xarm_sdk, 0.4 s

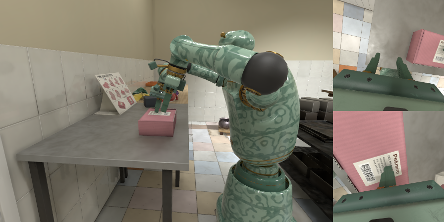R 571 0 890, 25 -1 -97, 97 0 25, 0. L 489 294 980, 30 -8 -95, 0 -100 8, 47. Base. Camera 406 957 1131, 11 -96 -25, -99 -12 0
right.set_servo_cartesian([570.8, 0.1, 889.9, 165.5, 0.4, 90.1])
right.set_gripper_position(0)
left.set_servo_cartesian([488.6, 294.0, 979.5, 175.0, -17.3, 1.3])
left.set_gripper_position(362)
base.move(0.0, 0.0, 0.0)

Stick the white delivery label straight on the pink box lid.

right.set_servo_cartesian([572.9, 0.2, 892.9, 165.3, 0.3, 90.1])
left.set_servo_cartesian([488.1, 293.9, 979.8, 175.0, -17.3, 1.3])
